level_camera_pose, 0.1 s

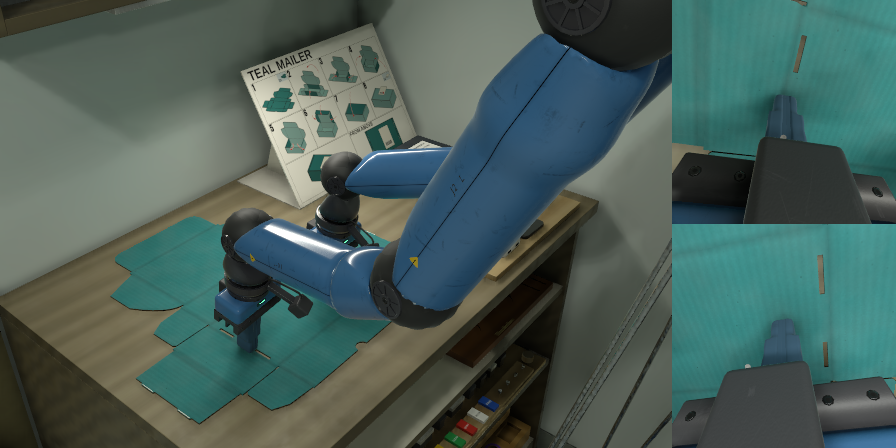R -29 756 1019, -17 98 7, 61 5 79, 0. L -146 756 870, -10 98 16, 61 -6 79, 0. Base. Camera 774, -1 53 85, 100 1 0
R493689505483598507561505579000 L464689467490598516561494579000 B500500500

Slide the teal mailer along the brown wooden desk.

R498690500484598507564505577000 L467690463490598515564494577000
